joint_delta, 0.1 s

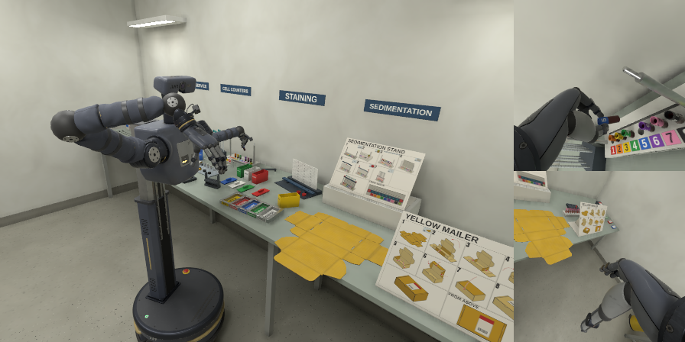R joints 9 120 20 118 109 -69 37, 425 -330 452, 0 0 -100, 100 0 0, 96, tips 15 -12 123, 21 106 124, 4 106 125, -13 107 122, -28 104 102. L joints -48 51 75 64 21 -54 22, 30 932 148, -34 29 -90, -20 -95 -23, 4, tips 16 -33 125, 16 -59 126, 7 -44 67, -10 -42 59, -21 -41 53. Torso joints 734. Base. Camera 872 -1107 777, -31 88 -36, 94 34 2

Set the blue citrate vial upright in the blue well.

R499501501499501500500500t500500500 L515504482471535519392496t500494499i501505498m500500500r500500500l501500499 B500500500
